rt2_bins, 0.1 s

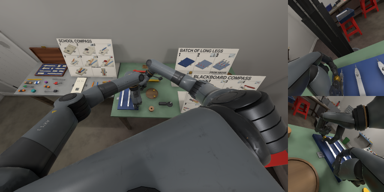R 516 -180 20, -2 15 -99, -12 98 15, 0, tips 35 77 94, 30 110 120, 6 40 65, -13 37 60. L 404 -86 24, 0 1 -100, 100 -7 0, 3, tips 17 -32 107, 25 -58 109, 6 -44 68, -13 -41 60. Base. Head -24 61. Camera 109 -26 696, 44 -19 -88, -40 -92 0

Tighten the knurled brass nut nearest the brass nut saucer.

0 128 128 128 128 128 128 254 128 128 128 128 128 128 128 128 128 128 128 128 129 128 128 128 128 156 255 128 128 128 128 129 128 128 128 128 128 128 127 128 128 128 128 128
